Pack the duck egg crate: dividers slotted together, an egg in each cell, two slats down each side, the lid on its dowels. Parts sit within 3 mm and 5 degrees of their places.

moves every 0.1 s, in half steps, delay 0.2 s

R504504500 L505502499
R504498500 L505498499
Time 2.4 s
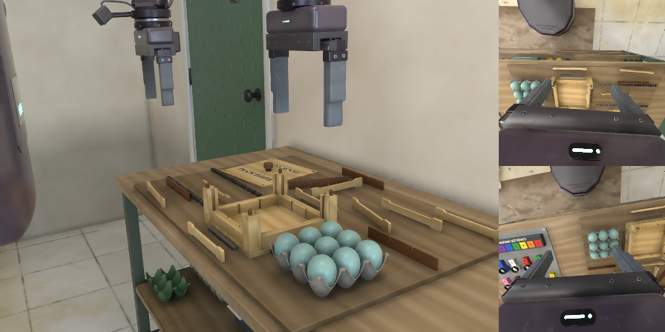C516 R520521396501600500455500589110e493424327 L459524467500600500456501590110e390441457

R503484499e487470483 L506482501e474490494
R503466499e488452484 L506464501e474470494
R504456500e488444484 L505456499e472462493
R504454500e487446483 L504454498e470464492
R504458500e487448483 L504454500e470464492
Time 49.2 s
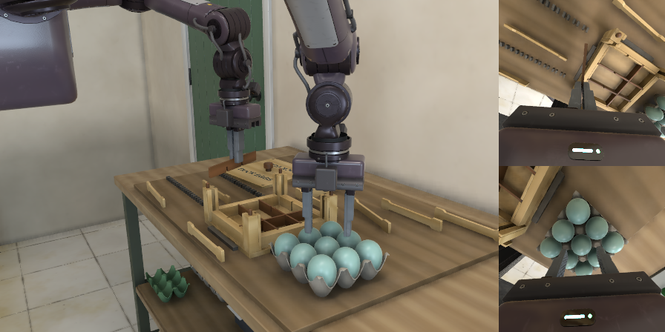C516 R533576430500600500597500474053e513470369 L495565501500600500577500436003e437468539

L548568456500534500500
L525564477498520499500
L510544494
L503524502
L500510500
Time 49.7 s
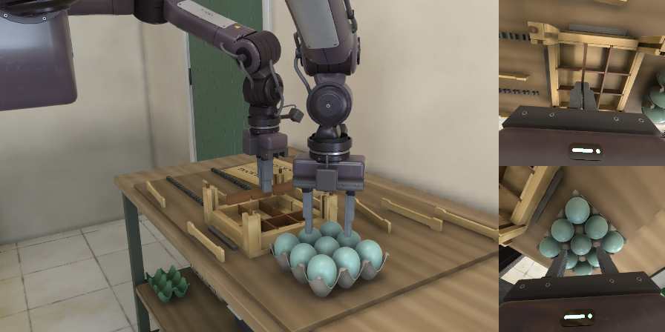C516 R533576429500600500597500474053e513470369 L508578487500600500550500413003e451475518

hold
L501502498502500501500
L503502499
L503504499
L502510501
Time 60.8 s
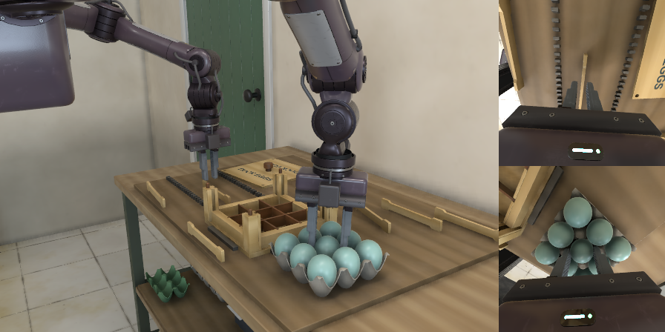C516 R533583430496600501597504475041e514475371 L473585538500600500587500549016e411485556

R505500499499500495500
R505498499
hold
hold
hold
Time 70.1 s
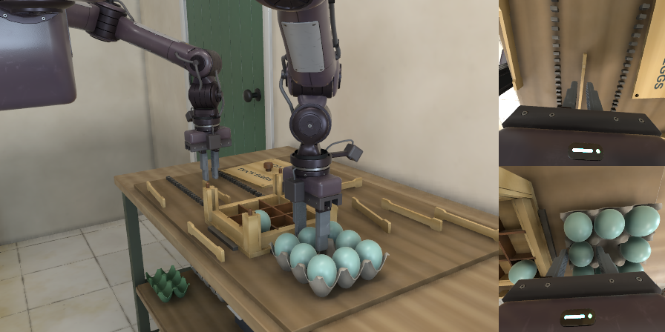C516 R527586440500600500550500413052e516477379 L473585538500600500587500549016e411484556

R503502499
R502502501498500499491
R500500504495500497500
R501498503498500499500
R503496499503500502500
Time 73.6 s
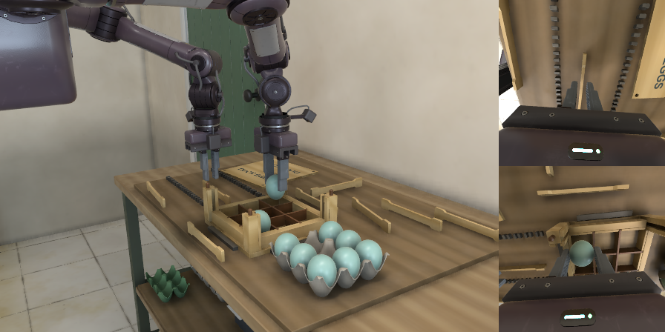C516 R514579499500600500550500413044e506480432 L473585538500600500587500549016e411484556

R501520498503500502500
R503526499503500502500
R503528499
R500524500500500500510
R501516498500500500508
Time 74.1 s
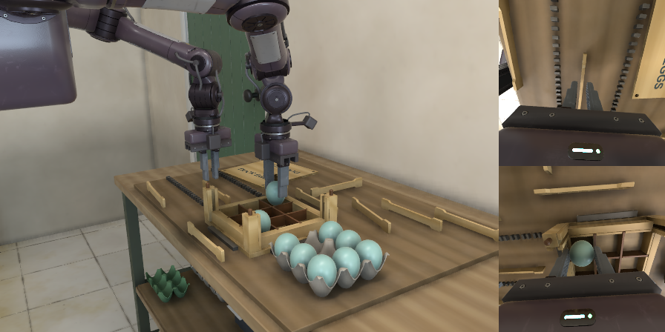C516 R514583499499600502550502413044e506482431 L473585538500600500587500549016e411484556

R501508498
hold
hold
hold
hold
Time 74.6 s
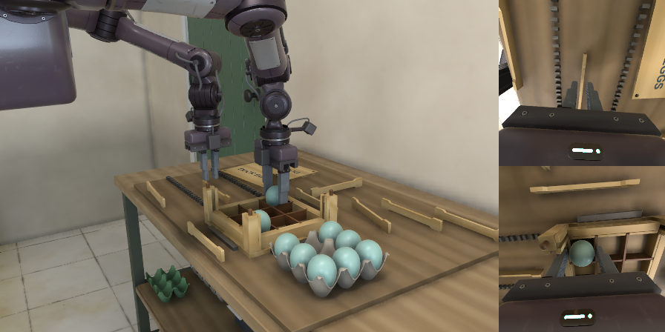C516 R514586500499600502550503413052e506484432 L473585538500600500587500549016e411484556

R503502499
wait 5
R501502498
hold
R501502498
hold
hold
R503488499
R501472498
R501454491500504500500
R502444480500512500500
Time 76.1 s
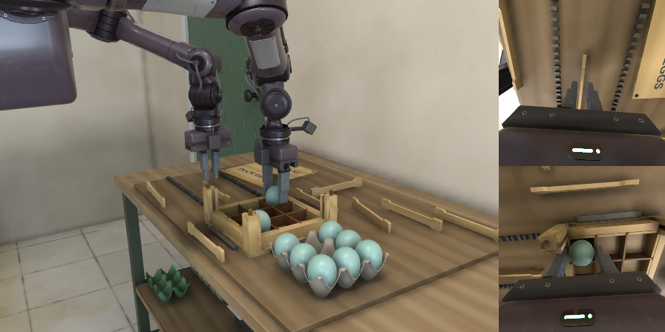C516 R514585500499600502550503413052e506483432 L473585538500600500587500549016e411484556

R506456455499530502500
R505478429499548502500
R506494402500566500500
R507502384499578502500e529502394
R506504378499584502500
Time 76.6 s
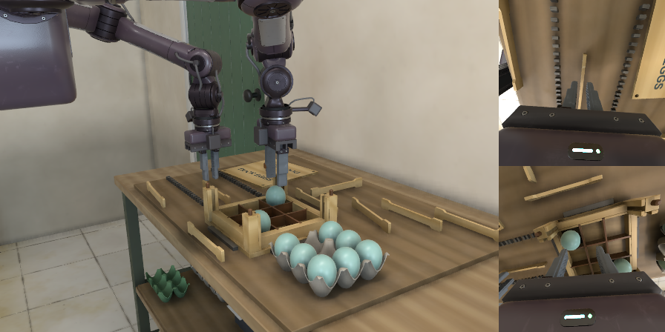C516 R514573490499600502529502404052e512478419 L473585538500600500587500549016e411484556

R506504378497584501500
R505508376497584501500
R505510380499584502500
R506516390499578502500
R506518406498566503500
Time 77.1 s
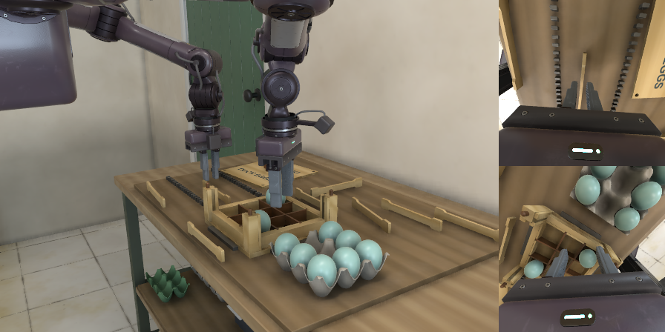C516 R516573457501600502453502412052e517480387 L473585538500600500587500549016e411484556

R504516433498546503500e485496450
R504514461499528502500
R505508484500512500500
hold
hold
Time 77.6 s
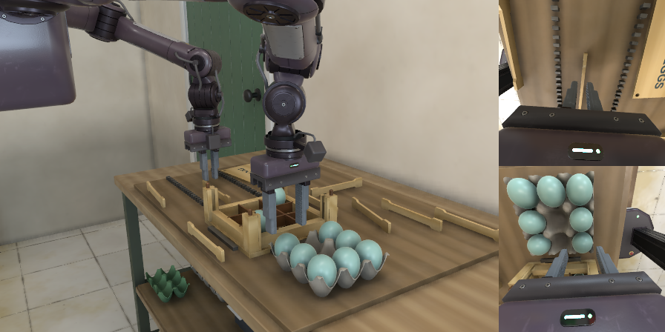C516 R516576435500600501415500447052e512481366 L473585538500600500587500549016e411484556

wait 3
R503504499
hold
R504504500
hold
R503504499
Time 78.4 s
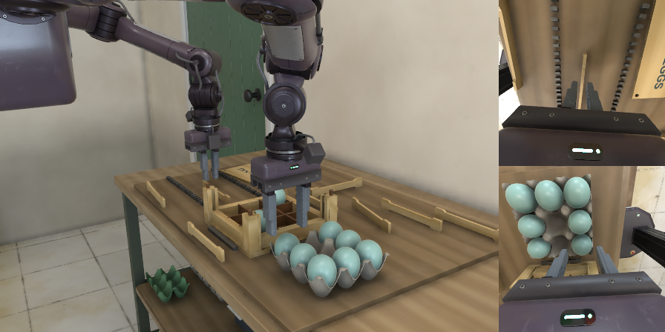C516 R516576434500600501414501450052e512481365 L473585538500600500587500549016e411484556

hold
R503510499
R503520499
R503530499
R503538499
R503536499
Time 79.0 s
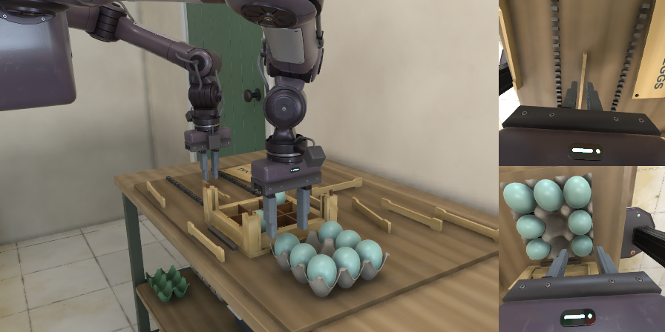C516 R516578434500600501414500450052e512482366 L473585538500600500587500549016e411484556

R503526499
R503516499
R503508499
hold
R503502499500500500486
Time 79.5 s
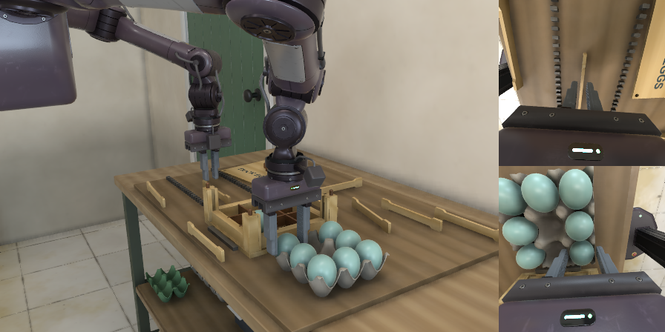C516 R516585434500600501414500450052e512485367 L473585538500600500587500549016e411484556

hold
R503504499
hold
hold
hold
R503504499499500502500
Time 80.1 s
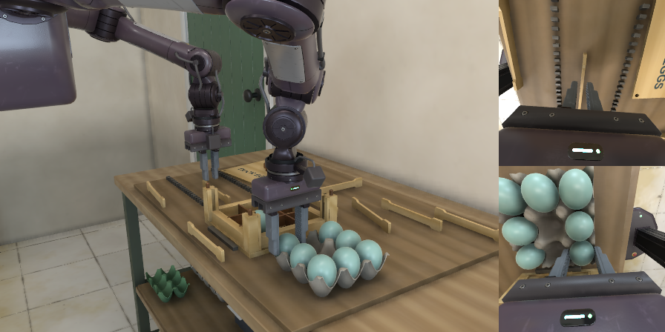C516 R516585434500600501414500450044e512485367 L473585538500600500587500549016e411484556

R506502501498500503492
R510500503497502505500
R508498502499502502500
R504496500502500497500
R503494499503500495500
R501494498502500497500
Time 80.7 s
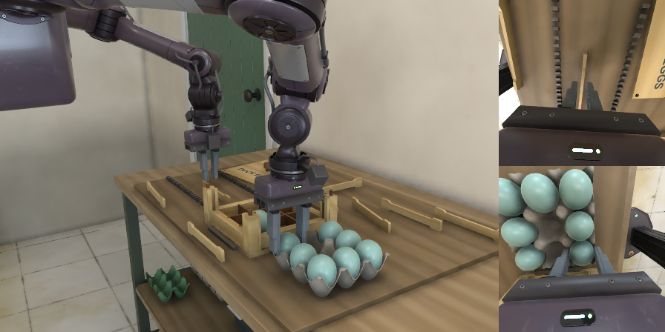C516 R517585434497600499413497450044e513485369 L473585538500600500587500549016e411484556

R501496498
hold
hold
hold
R503490499
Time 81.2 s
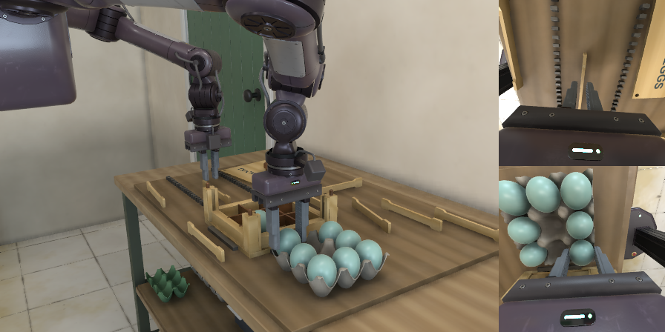C516 R517583434500600500413500450044e512484367 L473585538500600500587500549016e411484556

R501474498
R501452503
R498436508e503470502
R490434524e511454520
R478444545e519450546
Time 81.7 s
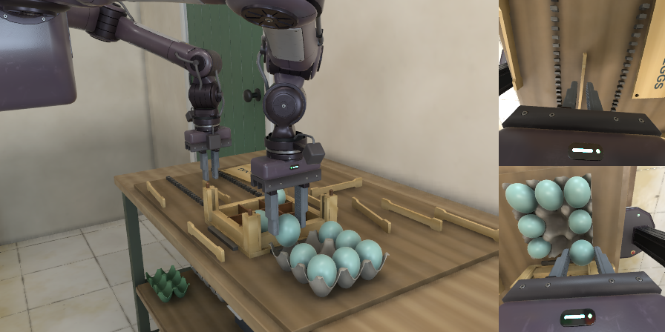C516 R516574435500600500413500450044e512482366 L473585538500600500587500549016e411484556

R466464570e523450580 Le496494502
R458486589e522460601
R455500597e514474615
R453504600e506476617
R453516600e496490618
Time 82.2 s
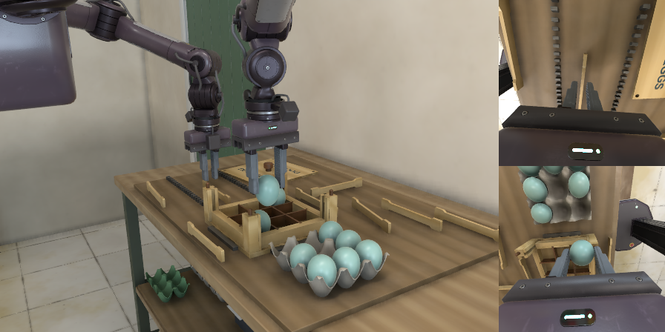C516 R507563453500600500413500450044e516470381 L473585538500600500587500549016e411484556

R453532597
R455552589
R461564579
R475558555
R486540531
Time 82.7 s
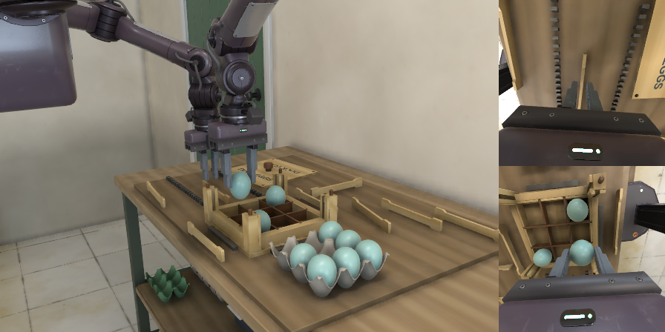C516 R494572479500600500413500450044e515472412 L473585538500600500587500549016e411484557

R496520511
hold
R503502499
hold
hold
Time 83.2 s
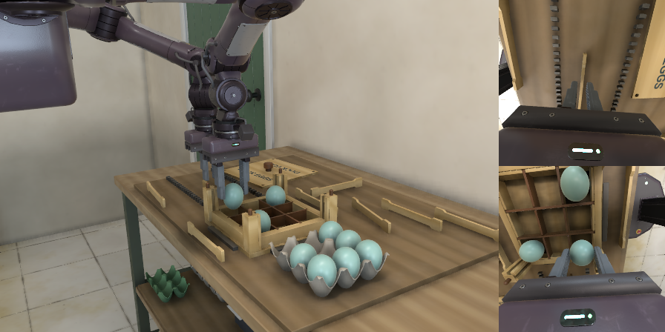C516 R491579486500600500413500450044e511478422 L473585538500600500587500549016e411484556

R503506499
R503512499
R503520499502500501500
R503526499
R504528498
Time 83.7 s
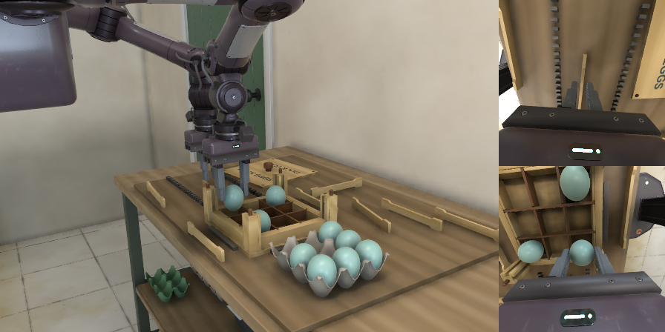C516 R491580486500600500413500450044e511479422 L473585538500600500587500549016e411484556

R503524499500500500510
R500516500500500500508
R501510498
hold
hold
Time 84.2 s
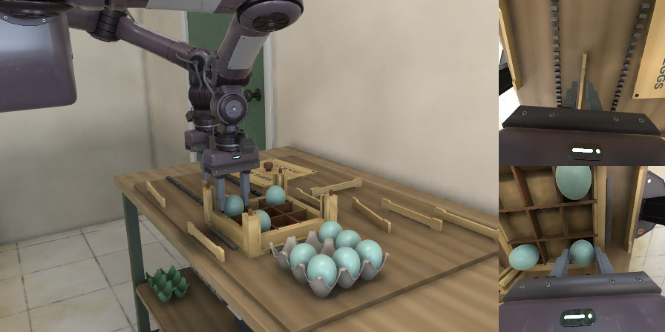C516 R490585486500600501413500450044e511482423 L473585538500600500587500549016e411484556

hold
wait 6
R503486499e498484508
R504468498e501472503
R513452489e507464488
R528446475
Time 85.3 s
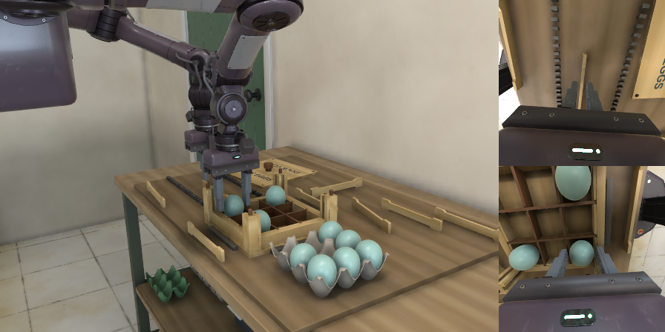C516 R491584486500600501413500450052e511481423 L473585538500600500587500549016e411484556

R555460453500500500500
R577484436
R594498423
R601502418e512482424
R601506418e506482430
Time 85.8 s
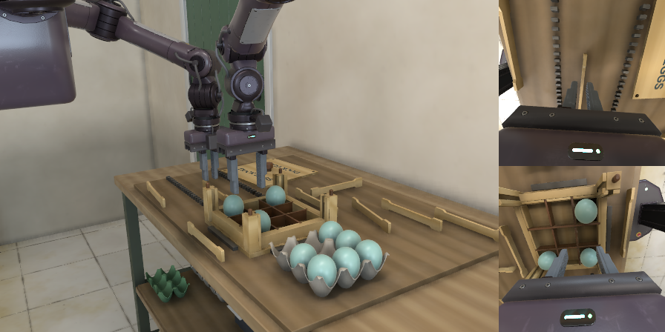C516 R501573477500600501413501450052e515473410 L473585538500600500587500549016e411484556

R598510418e502486437
R591514423
R581518432498500499500
R559518451
R538512471
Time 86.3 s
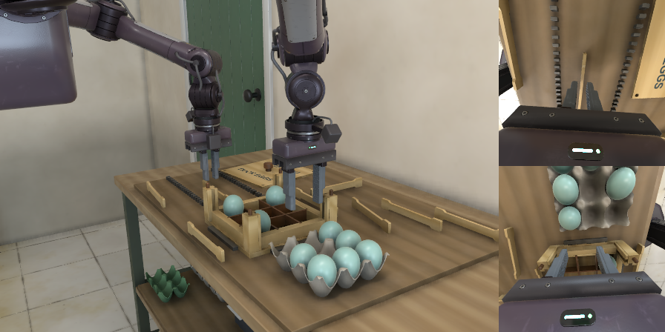C516 R528574454500600501413500450052e517470389 L473585538500600500587500549016e411484556

R518508485
hold
hold
hold
R503514499
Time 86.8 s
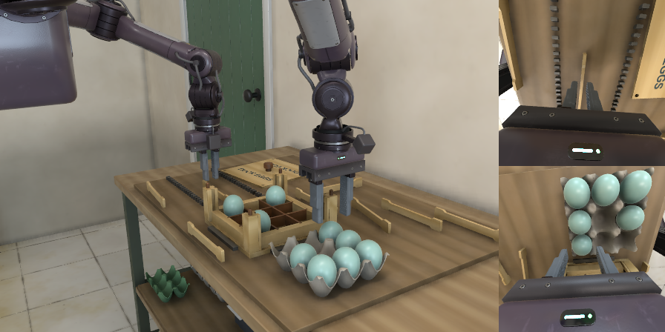C516 R537576446500600500413500450052e517471385 L473585538500600500587500549016e411484556

R503526499
R503536499
R504538500
R503532499
R503520499
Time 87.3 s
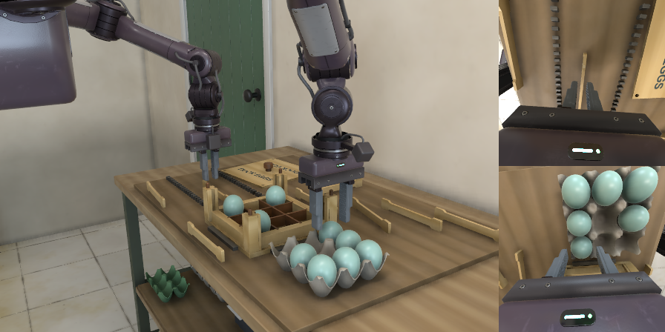C516 R537581446500600500413500450052e517473386 L473585538500600500587500549016e411484556

R503510499
hold
hold
R501504498500500500486
hold
hold
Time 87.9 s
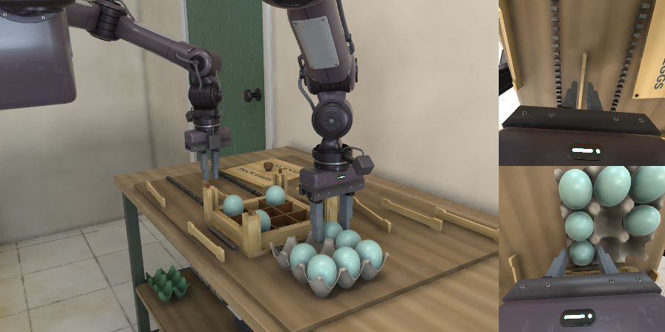C516 R537585446500600500413500450052e517476387 L473585538500600500587500549016e411484556

hold
hold
hold
R499502497500500500492
R496500495502500497500
R495498497
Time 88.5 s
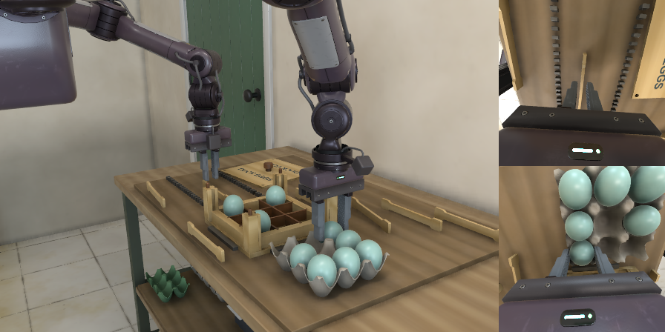C516 R537585446501600500413501450044e517476387 L473585538500600500587500549016e411484556

R498496499501500503500
R500494500499500506500
R503492502498500503500
R504494500
hold
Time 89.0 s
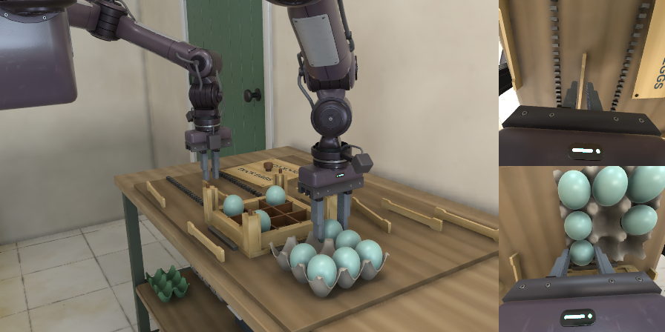C516 R537584446500600501413501450044e517475386 L473585538500600500587500549016e411484556

hold
hold
hold
hold
R503504502
hold
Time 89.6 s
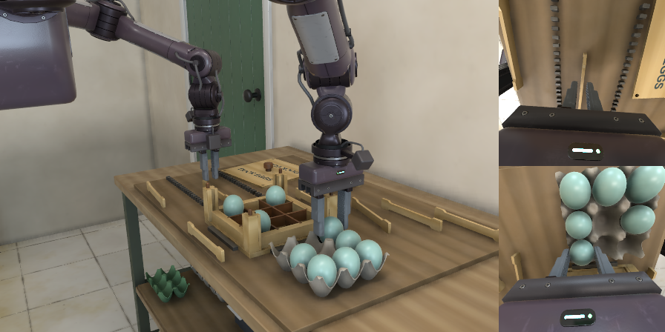C516 R537583446500600500413501450044e517475386 L473585538500600500587500549016e411484556

hold
hold
R504488498
R503472499
R500460500499498502500e499470497
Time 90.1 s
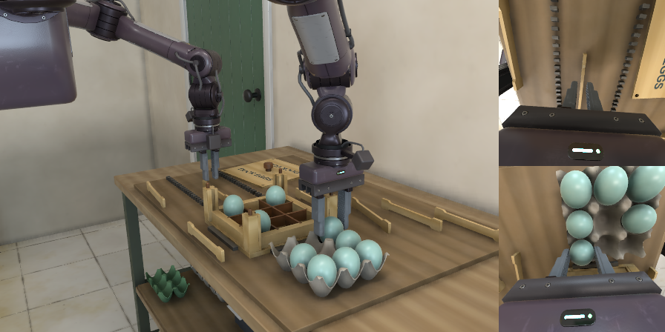C516 R537583446500600500413501450044e517475387 L473585538500600500587500549016e411484556

R495458504499496502500
R485474521500490500500
R471492541500480500500
R453502565500468500500
R438504582500460500500
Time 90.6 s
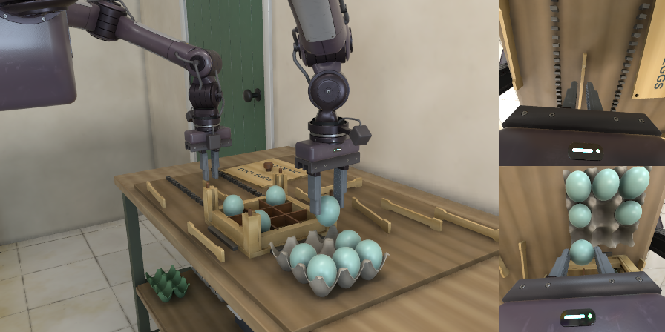C516 R536573449500600500415500447044e517470386 L473585538500600500587500549016e411484556

R432502592500456500500e494492589
R431502594500454500500e488490597
R430502593500454500500e481494596
R432504590502454501500e476498593
R441508581502460501500
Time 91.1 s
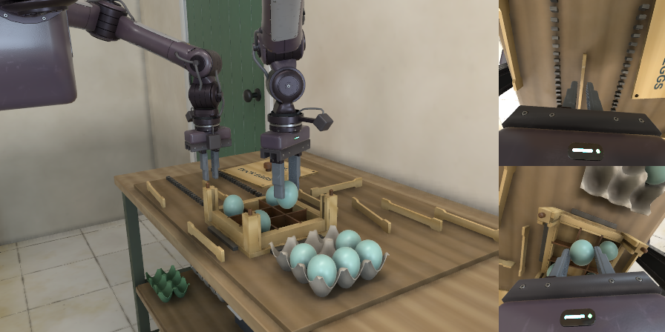C516 R516573474500600500445500416044e516469406 L473585538500600500587500549016e411484556

R449516568500466500500
R468526544500478500500
R484528523502488501500
R496520507
hold
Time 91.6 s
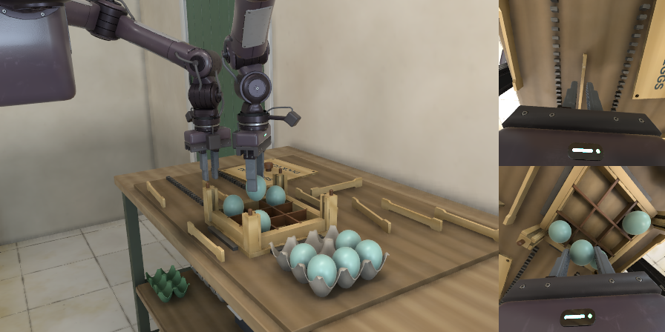C516 R503577492500600500473500404044e509471427 L473585538500600500587500549016e412483556

hold
hold
hold
hold
hold
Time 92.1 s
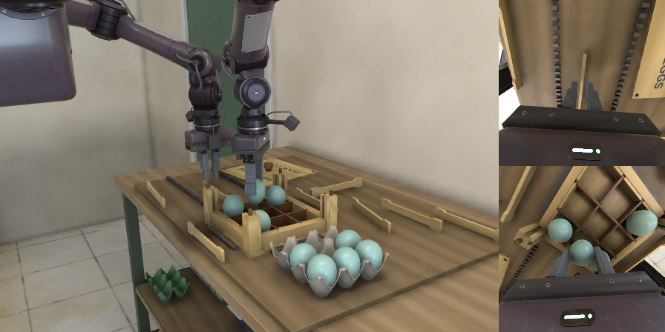C516 R502578493500600500474500403044e509473428 L473585538500600500587500549016e412483556

R501500498
hold
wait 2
R501508498
R501514498
R503522499
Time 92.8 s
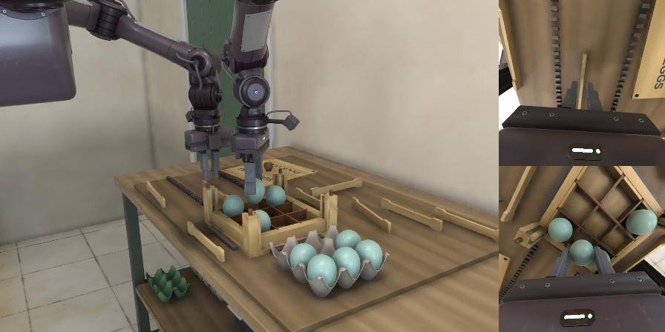C516 R502578493500600500474500403044e509472428 L473585538500600500587500549016e412483556

R503526499
R501526498
R501524498500500500510
R503516499500500500508
R503508499
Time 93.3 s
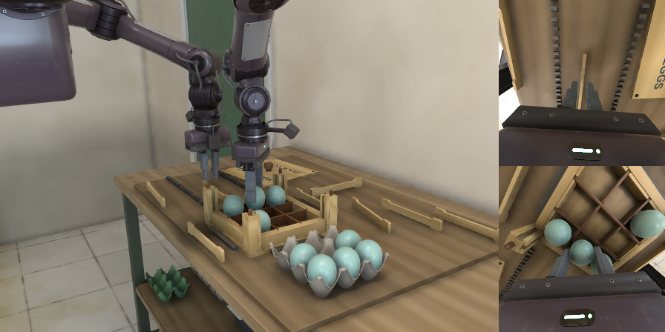C516 R502583493500600500474500403044e508476429 L473585538500600500587500549016e412483556

hold
hold
R503504499
hold
hold
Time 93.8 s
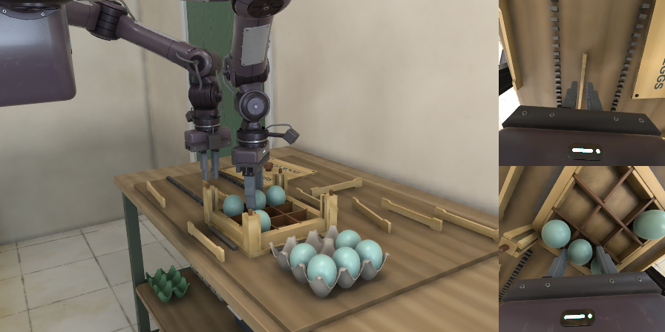C516 R502585493500600500474500403052e508477429 L473585538500600500587500549016e412483556

hold
R504502500496500502500
R505502503494500506486
R502502504494500506500
R502502501
hold
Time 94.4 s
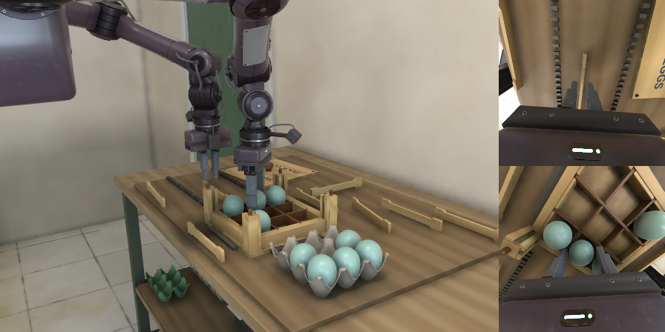C516 R503585493497600497474497403052e507478431 L473585538500600500587500549016e412483556

hold
hold
R503502499500500500492
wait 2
R503498499
R503494499
R503486499
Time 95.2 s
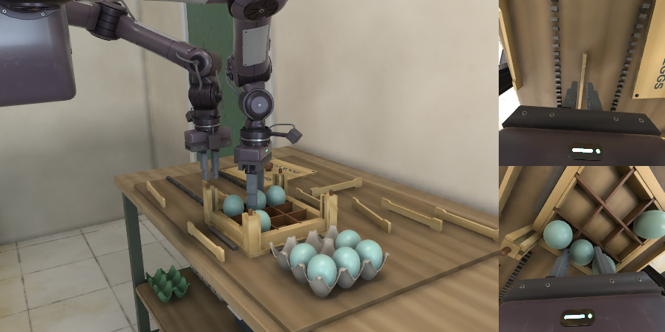C516 R502585494497600496474496403044e506478432 L473585538500600500587500549016e412483556

R501478498
R499474495
R497476494
R498488496
R501498498
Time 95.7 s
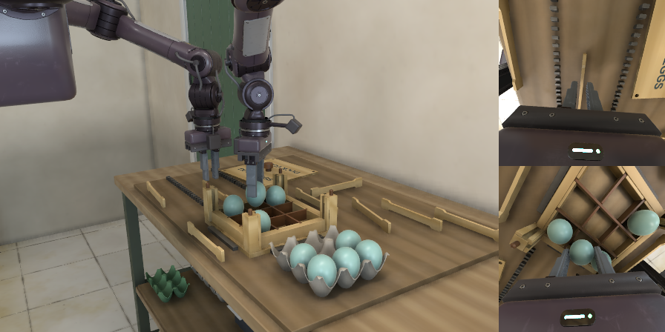C516 R502579493497600497474496403044e507475431 L473585538500600500587500549016e412483556

hold
hold
R501508498504500498500
R502514497508500493500
R504520498511500493500
R504526498511500493500
